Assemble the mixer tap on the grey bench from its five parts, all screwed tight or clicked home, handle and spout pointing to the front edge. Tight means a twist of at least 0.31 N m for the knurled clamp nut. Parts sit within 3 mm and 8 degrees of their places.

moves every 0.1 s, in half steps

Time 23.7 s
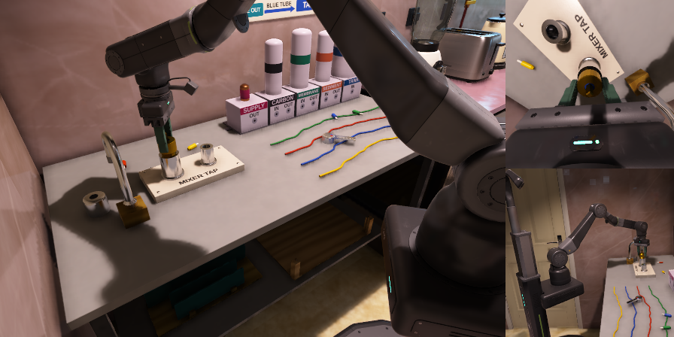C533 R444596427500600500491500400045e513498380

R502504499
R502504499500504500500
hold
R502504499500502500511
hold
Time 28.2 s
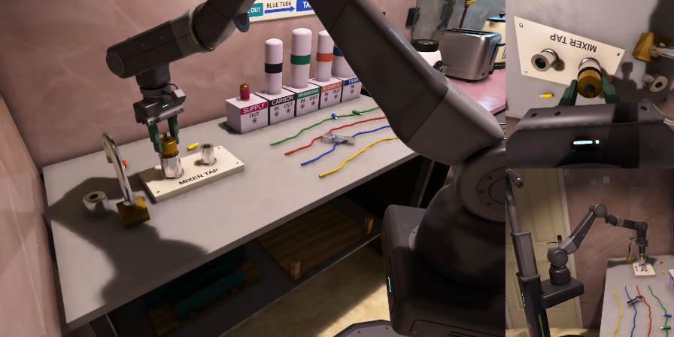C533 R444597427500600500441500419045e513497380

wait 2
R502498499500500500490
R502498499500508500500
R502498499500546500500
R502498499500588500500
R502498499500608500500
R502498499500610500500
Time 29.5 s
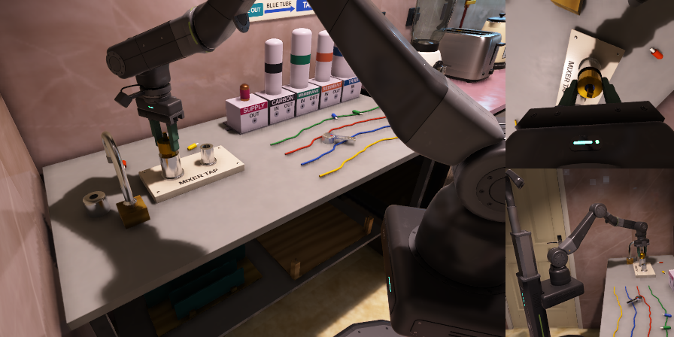C533 R444597427500600500415500553045e513497380

R502498499500610500500
R502498499500610500500
R500498500500610500500
R500498500500612500500
R500498500500612500500
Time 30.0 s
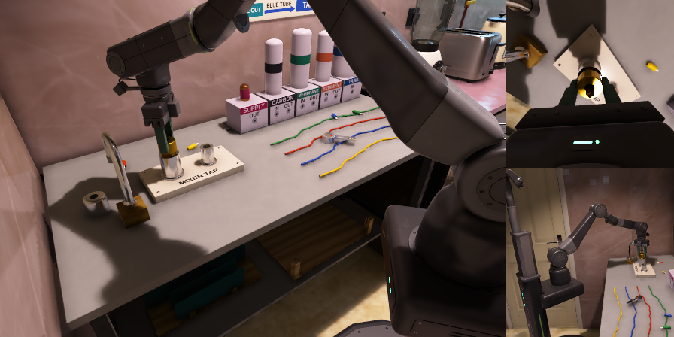C533 R444597427500600500513500599045e513497380

R500498500500610500500
R500498500500610500500
R500498500500610500500
R500498500500610500500
R500498500500612500500
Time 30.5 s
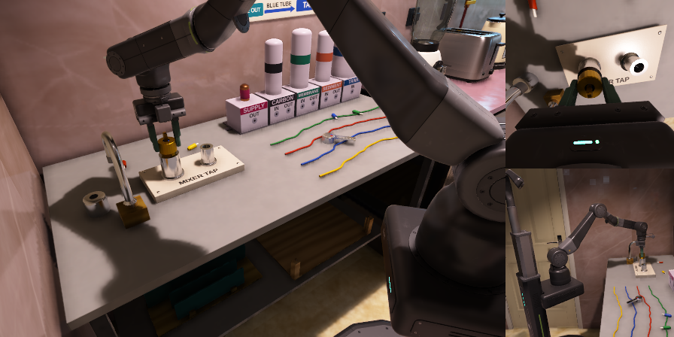C533 R444597427500600500592500538045e513497380

R500498500500612500500
R501498502500610500500
R501498502500610500500
R503498501500610500500
R503498501500610500500
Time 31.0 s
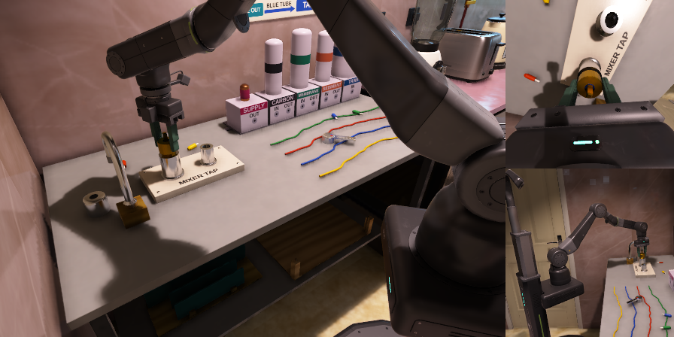C533 R444597427500600500585500448045e513497380

R503498501500612500500
R503498501500612500500
R502498499500608500500
R502498499500598500500
R502498499500562500500
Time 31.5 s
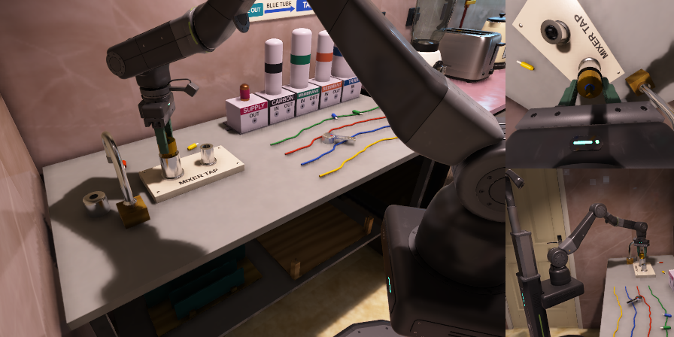C533 R444597427500600500491500400045e513497380

hold
R502498499500504500500
hold
hold
R502498499500500500511
hold
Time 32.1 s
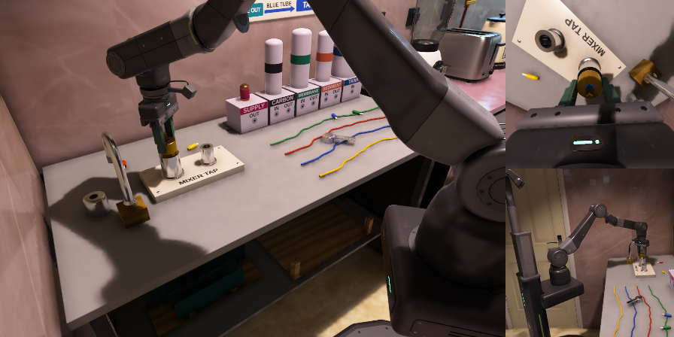C533 R444597427500600500481500402045e513497380

hold
hold
hold
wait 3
R502498499500492500500
R502498499500452500500
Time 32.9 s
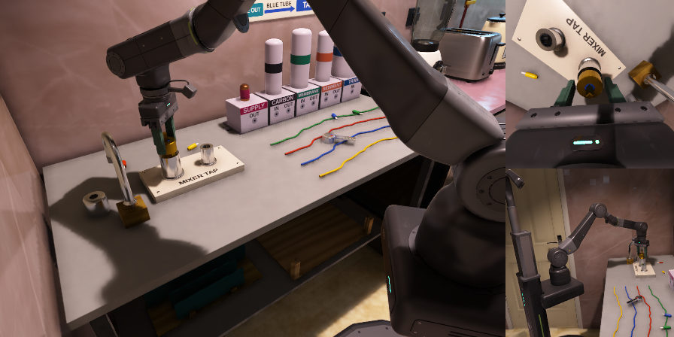C533 R444597427500600500488500401056e513497380

R503498498500412500500
R503498498500394500500
R502498499500390500500
R502498499500390500500
R502498499500390500500
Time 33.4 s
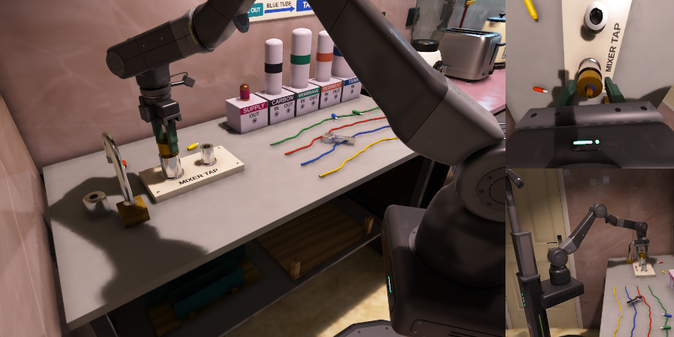C533 R444597427500600500570500429056e513497380

R502498499500390500500
R502498499500390500500
R502498499500390500500
R502498499500390500500
R502498499500388500500
